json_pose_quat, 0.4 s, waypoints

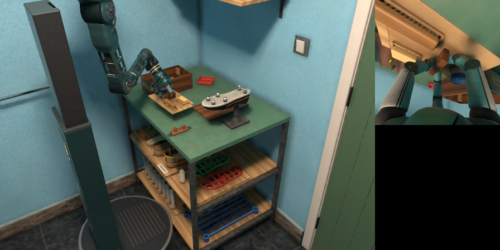R 412 139 102, 34 1 -94, -7 100 -2, 25, tips 0 -11 154, 22 13 152, -22 13 153. Base. Camera -256 -1260 913, 40 73 -55, 86 -51 -5
{"arm": {"position": [0.412, 0.139, 0.102], "rotation": [0.174, -0.037, 0.984, -0.002], "gripper": 0.025, "thumb": [0.000, -0.011, 0.154], "index": [0.022, 0.013, 0.152], "middle": [-0.022, 0.013, 0.153]}, "base": [0.000, 0.000, 0.000]}

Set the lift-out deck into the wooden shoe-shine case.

{"arm": {"position": [0.422, 0.150, 0.149], "rotation": [0.173, -0.160, 0.972, 0.021], "gripper": 0.010, "thumb": [0.000, 0.016, 0.136], "index": [0.008, 0.005, 0.146], "middle": [-0.008, 0.005, 0.146]}}
